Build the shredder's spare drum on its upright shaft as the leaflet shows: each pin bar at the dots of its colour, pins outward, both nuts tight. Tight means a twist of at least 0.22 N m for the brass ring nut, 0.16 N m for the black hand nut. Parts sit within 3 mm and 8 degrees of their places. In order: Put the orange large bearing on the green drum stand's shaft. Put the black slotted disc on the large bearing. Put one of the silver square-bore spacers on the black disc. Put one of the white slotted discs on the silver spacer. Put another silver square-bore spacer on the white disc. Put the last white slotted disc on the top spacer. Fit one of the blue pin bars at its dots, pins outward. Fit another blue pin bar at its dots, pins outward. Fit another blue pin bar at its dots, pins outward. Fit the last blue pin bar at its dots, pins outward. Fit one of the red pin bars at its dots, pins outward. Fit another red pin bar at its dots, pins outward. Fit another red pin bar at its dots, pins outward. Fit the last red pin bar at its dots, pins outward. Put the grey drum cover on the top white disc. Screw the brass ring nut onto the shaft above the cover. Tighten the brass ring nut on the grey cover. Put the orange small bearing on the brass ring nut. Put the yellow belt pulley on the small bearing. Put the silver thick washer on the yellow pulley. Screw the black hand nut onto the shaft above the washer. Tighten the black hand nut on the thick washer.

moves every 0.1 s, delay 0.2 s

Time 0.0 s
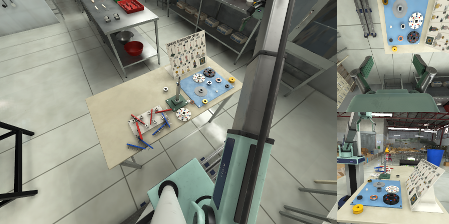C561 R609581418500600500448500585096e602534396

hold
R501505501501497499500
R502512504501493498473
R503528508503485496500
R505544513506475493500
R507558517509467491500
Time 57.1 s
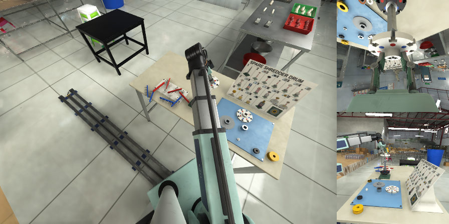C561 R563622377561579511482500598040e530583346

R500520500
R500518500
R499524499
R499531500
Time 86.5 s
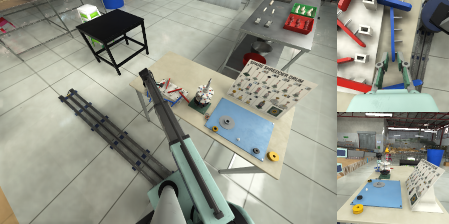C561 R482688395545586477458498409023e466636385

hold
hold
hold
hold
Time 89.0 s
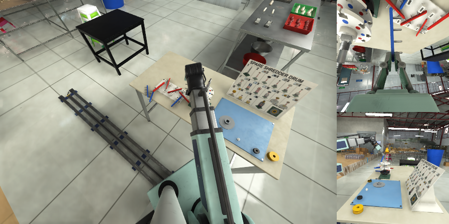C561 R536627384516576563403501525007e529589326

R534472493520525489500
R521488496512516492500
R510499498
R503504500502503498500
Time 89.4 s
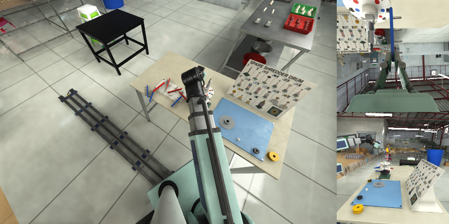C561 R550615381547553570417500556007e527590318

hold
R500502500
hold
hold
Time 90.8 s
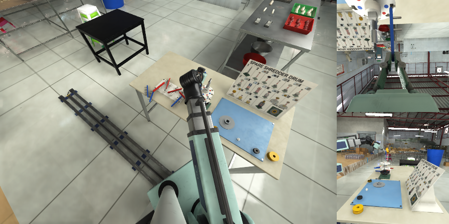C561 R551616381552550569420500560007e525593318

R499506500
R499506500
hold
R500502500
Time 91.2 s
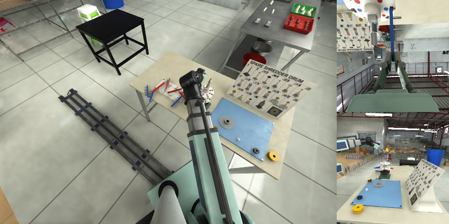C561 R551618382552550569420500560007e525594318

hold
hold
R500503500
R500507500
R500515499
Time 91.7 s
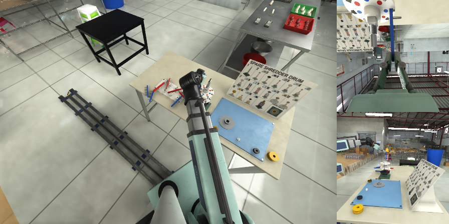C561 R551618382552550570420500559007e525595318

R500521499
R500525500
R500525500
R500523500
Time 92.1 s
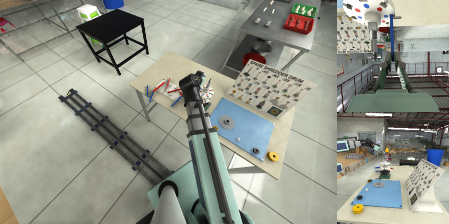C561 R551623381552550570420500560007e525598317

R500521500
R500522500
R500524500
R500527499
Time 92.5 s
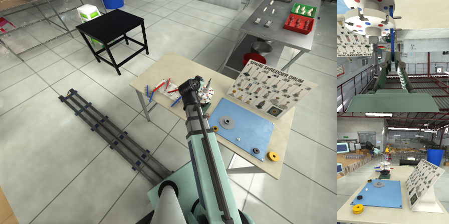C561 R551631381552550570420500560007e525605317

R500527499
R500523500
R500516500
R500509500
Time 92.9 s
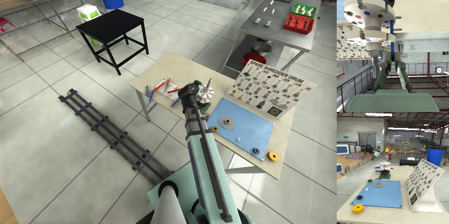C561 R551640381552550570420500559007e525612317

R500504500500500501510
hold
R500500500500500500500
hold
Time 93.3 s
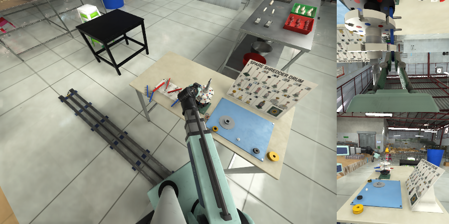C561 R551644381552550570420500560007e525616317

hold
hold
R497497496
R493495491
R485494485499500501500
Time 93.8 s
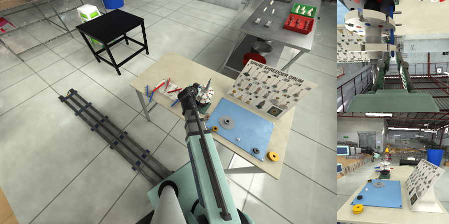C561 R551644381552550570420500560017e525616317

R477497482497501503505
R465510485493502506500
R455525489489502508500
R449538494486503511500
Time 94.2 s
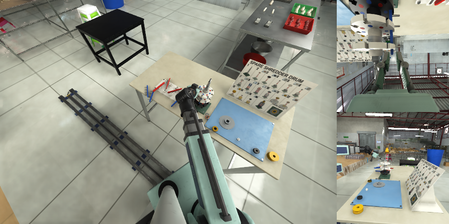C561 R547643377551551569420500560017e522614314

R446543495484503512500
R445544496484503513500
R445544495484503513500
R447543495484503513500
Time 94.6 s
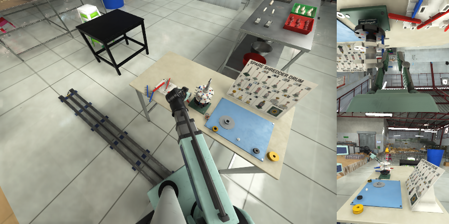C561 R531653374547566559422500562022e511616317

R451540496486503512500
R461531497489502510500
R474521498492502507500
R486511499
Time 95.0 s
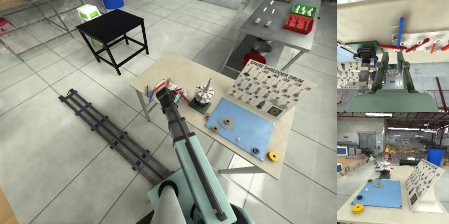C561 R512668373538582544424500565022e499621324

hold
hold
hold
R500500500
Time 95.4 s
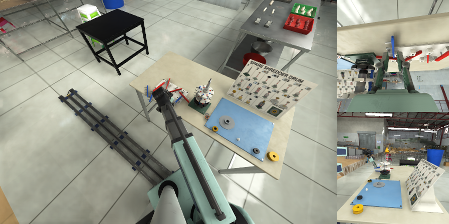C561 R505674372534586537425500567022e495623328

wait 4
R500504500
R500509500
R500518500499499500500
R500525500
R500527500499500499500
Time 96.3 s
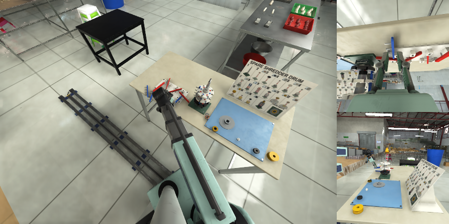C561 R505675372533587537425500567022e495624328

R500523500499500499500
R499517499
R500511500
hold
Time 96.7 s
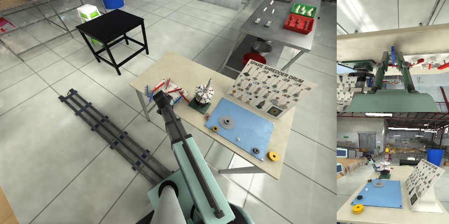C561 R505683372534587537425501566022e495631328

hold
hold
R500500500500500500478
hold
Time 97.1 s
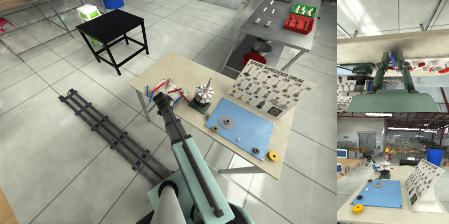C561 R505686372534587536425502566022e495633328

hold
hold
hold
hold
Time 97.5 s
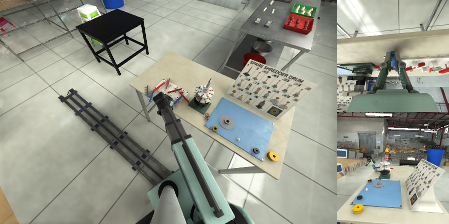C561 R505686372534587536425502566008e495633328

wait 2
R500494500
R500486499
R503474496498502502500
R507465491496505504500
R517459479491513510500
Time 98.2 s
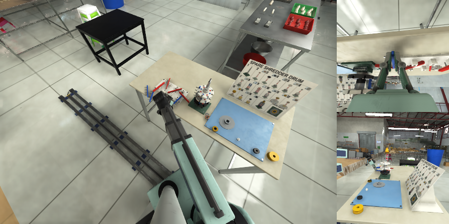C561 R505683372534587536425502566007e495632328

R527457467487520515500
R535457458484526521500
R538456453483528525500
R539456452484529527500
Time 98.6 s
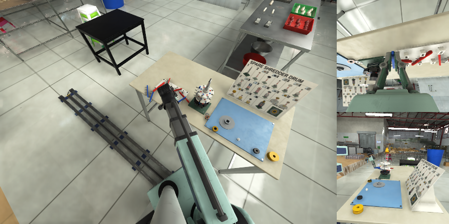C561 R512669364527594521437501577007e502618328

R540455455486530529500
R539455464489530530500
R539454475492531532500
R539453490495531533500
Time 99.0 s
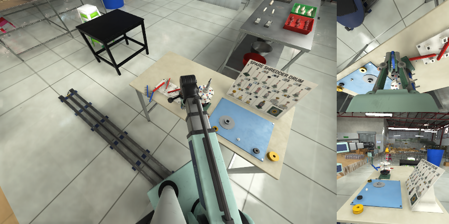C561 R525654349498600499467500594007e525602325

R540451504498532534500
R540450519501532534500
R540449531504533535500
R540449539508534534500
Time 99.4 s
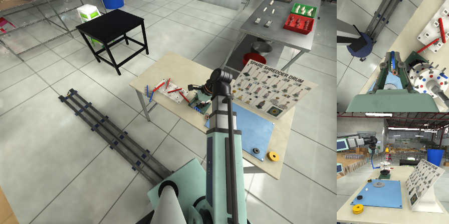C561 R538638345459591503504499600007e554592320

R541449543511534533500
R538455540513531529500
R532465534513526524500
R521483523509517516500
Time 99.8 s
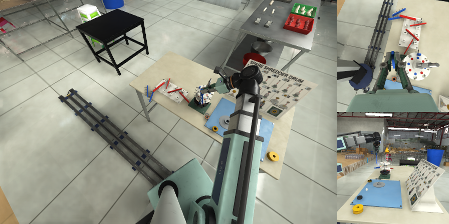C561 R552620358434568531542499591007e579588318

R511497512505509508500
R504504505502504503500
hold
hold
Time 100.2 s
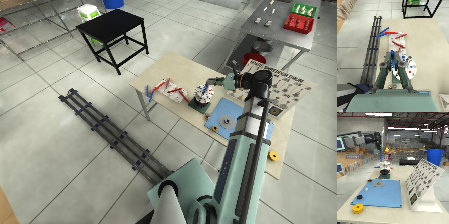C561 R559614365431552550559500581007e588590315

hold
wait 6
R500500500500499500500
R500501500
R500503500501499501500
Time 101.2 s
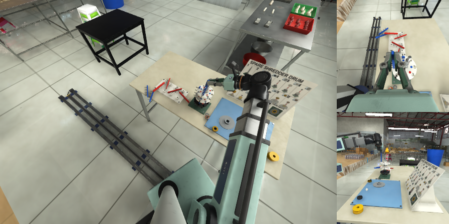C561 R559615366431551551559500580007e588591314

R501504500501499501500
R501505500
R500505500
R500506500
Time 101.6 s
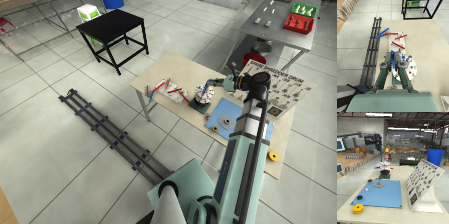C561 R559616366430550551558500581007e588592314

hold
R500503500
hold
hold
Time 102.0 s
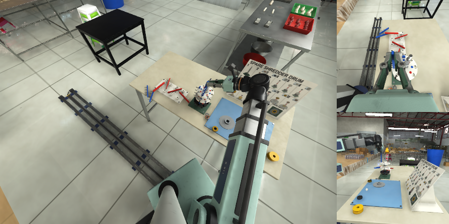C561 R559618366430550550558500581007e589594315

hold
R500503500
R500508500
R500516500
R500522500
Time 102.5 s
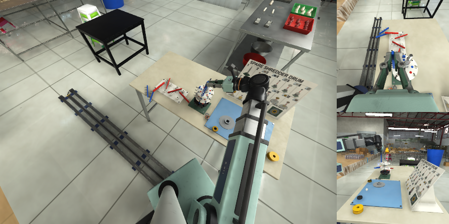C561 R559619366430550550558500581007e588594315

R500525500
R500526499
R500524499
R500523499
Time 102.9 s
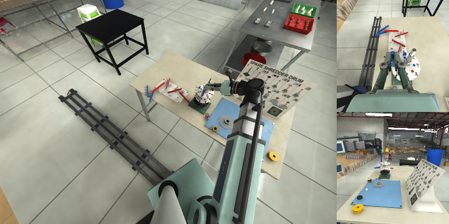C561 R559626366430550550558500581007e588600314

R500524500
R500526500
R500527500
R500526500
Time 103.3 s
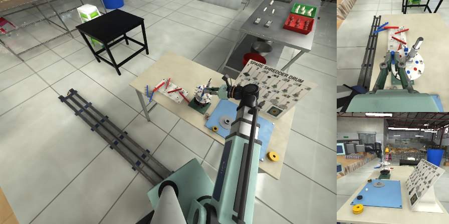C561 R559634365430550551558500581007e588607314

R500521500
R500515500
hold
R500503500500500500510
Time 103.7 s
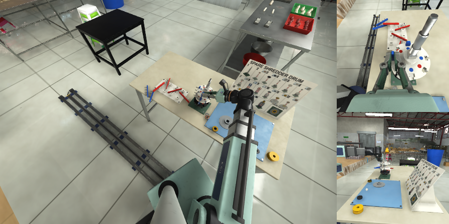C561 R559643366430550551558500581007e588614314

R500501500500500500509
hold
hold
hold
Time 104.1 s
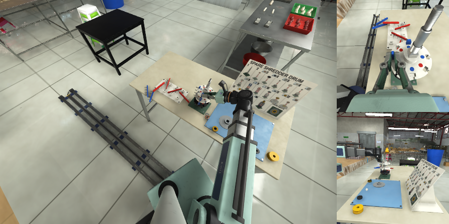C561 R559644366430550551558500581012e588616314

hold
R505496496
R509493493500499500506
R507488491499498499500
R499485493499496498500
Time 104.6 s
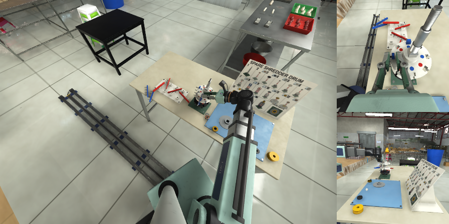C561 R559644365430550550558500581016e589616314

R476485500498491497500
R453488509497487495500
R437490516496484494500
R430491518496483493500
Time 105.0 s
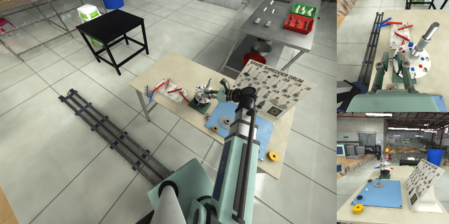C561 R556639363428553545552500585022e589611314

R429491518497483493500
R429492519497482493500
R431496520498480492500
R433501523498477490500
